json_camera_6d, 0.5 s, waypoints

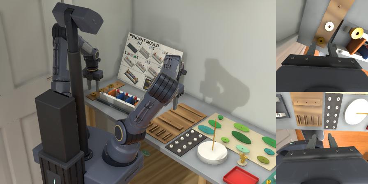R 152 62 1867, 0 85 52, 78 32 -53, 40. L -258 -21 2316, 0 85 52, 92 20 -34, 40. Camera 1236, 0 -85 -52
{"right": {"position": [0.152, 0.062, 1.867], "rotation": [0.621, -0.407, 0.670, 0.784, 0.324, -0.530], "gripper": 0.040}, "left": {"position": [-0.258, -0.021, 2.316], "rotation": [0.392, -0.478, 0.786, 0.920, 0.204, -0.335], "gripper": 0.040}}

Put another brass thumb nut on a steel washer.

{"right": {"position": [0.152, 0.062, 1.867], "rotation": [0.621, -0.407, 0.670, 0.784, 0.324, -0.530], "gripper": 0.040}, "left": {"position": [-0.260, 0.009, 2.336], "rotation": [0.391, -0.479, 0.786, 0.920, 0.204, -0.334], "gripper": 0.040}}
